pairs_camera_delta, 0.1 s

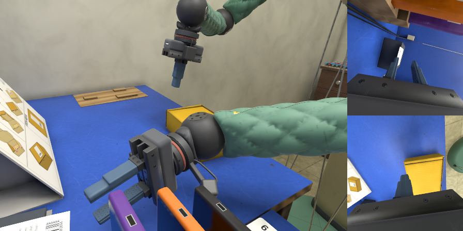R 8 -99 694, -21 93 29, 86 3 51, 0. L -101 121 312, -74 40 -54, -9 -86 -50, 34. Base. Camera 1145, 3 -92 -40

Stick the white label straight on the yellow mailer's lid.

R: position x=+0 y=+0 z=+0 rotation rx=-0.1 ry=-0.1 rz=-0.1 | L: position x=-19 y=+24 z=+2 rotation rx=+0.1 ry=+0.1 rz=-0.1 grip=-1
